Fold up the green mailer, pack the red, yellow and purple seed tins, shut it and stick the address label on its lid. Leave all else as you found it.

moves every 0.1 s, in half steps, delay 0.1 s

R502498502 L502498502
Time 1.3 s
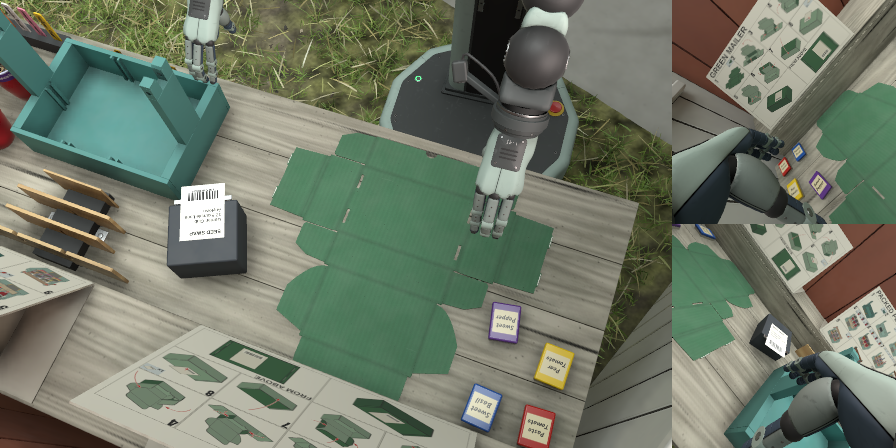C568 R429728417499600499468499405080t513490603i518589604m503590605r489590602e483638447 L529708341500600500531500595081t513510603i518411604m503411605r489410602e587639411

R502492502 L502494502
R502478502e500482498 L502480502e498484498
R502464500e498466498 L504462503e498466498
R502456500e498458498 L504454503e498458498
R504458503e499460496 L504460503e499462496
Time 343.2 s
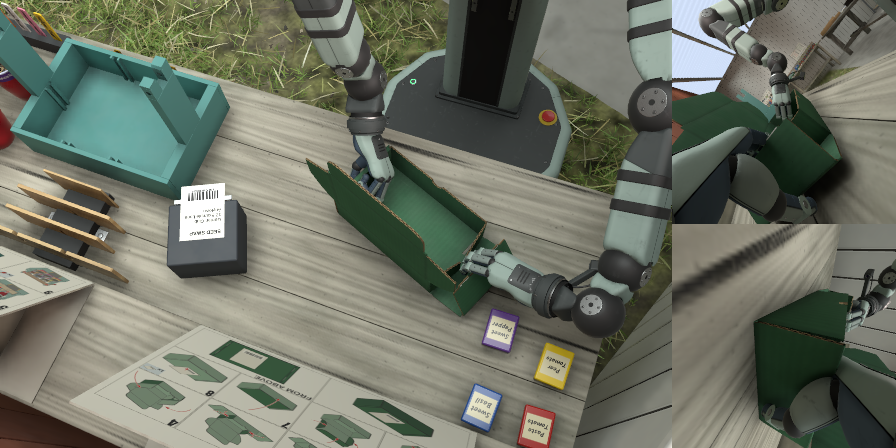C568 R482772370445568452570507429015t513524603i519551605m505553605r490540552e470667415 L534768332464591520574541447054t513494605i518427605m504427605r489426602e590710371

hold
hold
L497498504
L497496506
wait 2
L500500502
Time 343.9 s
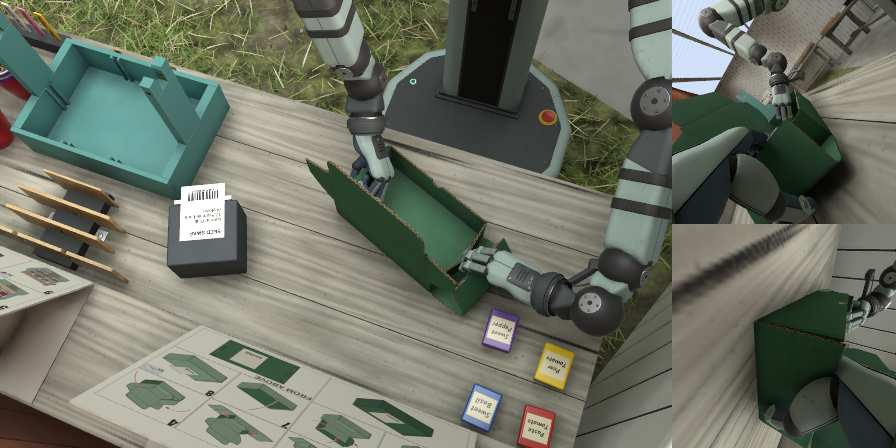C568 R482772370445568452570507429015t513524603i519551605m505553605r490540552e470667415 L534768332464591520574541447054t513494605i518427605m504427605r489426602e591709371

hold
L495500507501500504500
L490498513503500507500
L488498514500500500500
L486494512495500491500
L486492514492500489500
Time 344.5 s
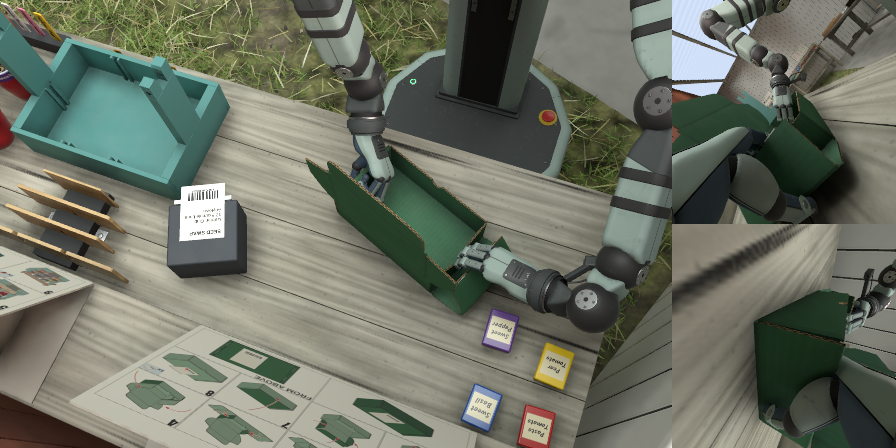C568 R482772370445568452570507429015t513524603i519551605m505553605r490540552e470667415 L532768334463591520574542447054t513494605i518428605m504427605r489426602e591709371

L486490514492498489500
L486488514492498489500
L488486512494500489500t500499500
L493490509
L497496506498500498500
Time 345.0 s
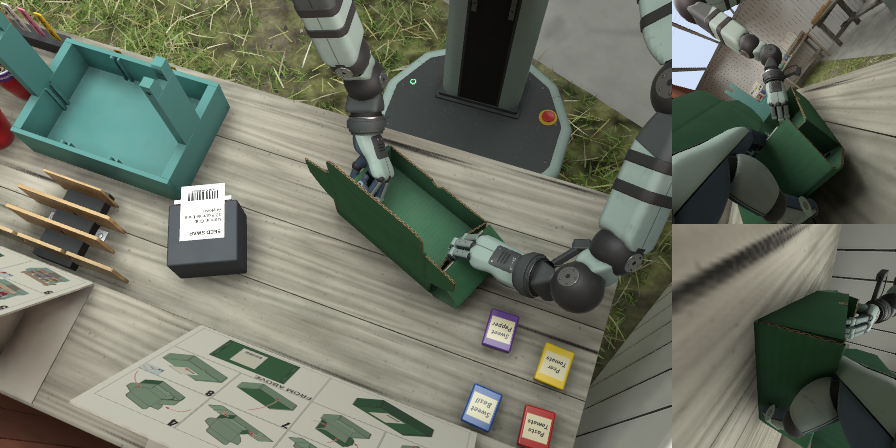C568 R482772370445568452570507429015t513524603i519551605m505553605r490540552e470667415 L529765337472595514578530445055t512495605i518428605m504428605r489427602e592696369

hold
Lt501498500
Lt501501500i500497500m500497500r500498500
L495498503503500505500t501505500i500493500m500494500r500494500
L493496505507500509500t501510500i500488500m500491500r500491500
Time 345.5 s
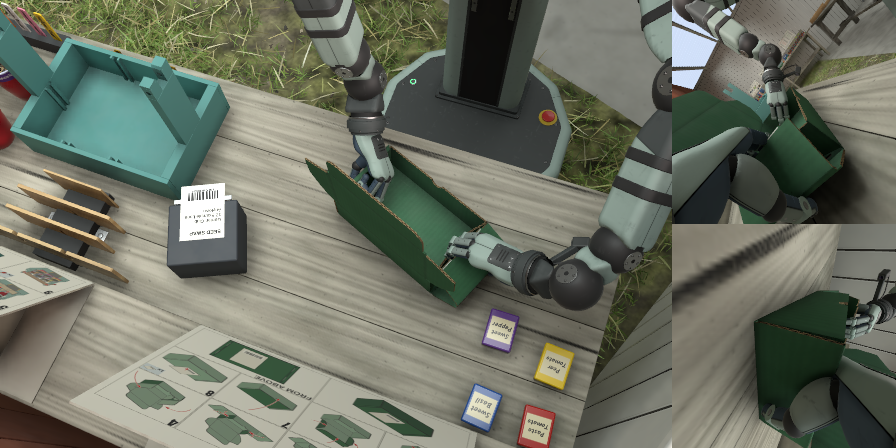C568 R482772370445568452570507429015t513524603i519551605m505553605r490540552e470667415 L529765337472595513578530445056t513495605i518427605m504426605r489426602e592694369

L493494503508500511500t501514499i500488500m500489500r500490500
L493492503508502511500t500514497i500491499m500489500r500489500
L493492503506502511500t500511497r500493500
L495492503506500511500t499502499
L495490503508500511500t499497501
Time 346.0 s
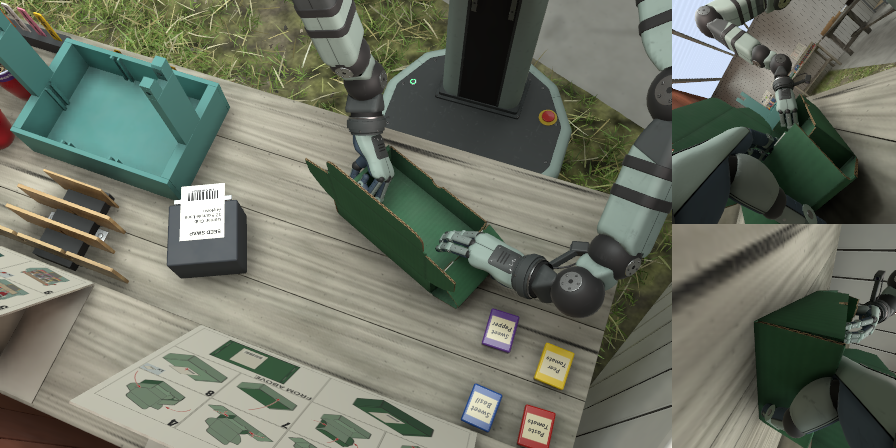C568 R482772370445568452570507429015t513524603i519551605m505553605r490540552e470667415 L527763338463591520573542447081t513514602i518412605m503412606r489412602e593701369

L495490503508500511500
L491488505509500509500t500496502
L491486505507500505500
L489488508506502503500t500496501
L489490508503504505500
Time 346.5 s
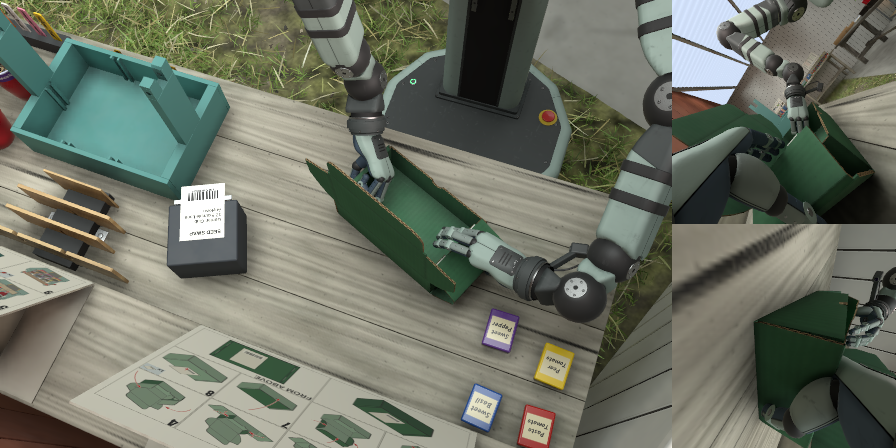C568 R482772370445568452570507429015t513524603i519551605m505553605r490540552e470667415 L525760339456586527570552450081t513511603i518412605m503412606r489412602e593706370

Lt499496501
L495498503
Lt499497501
hold
hold
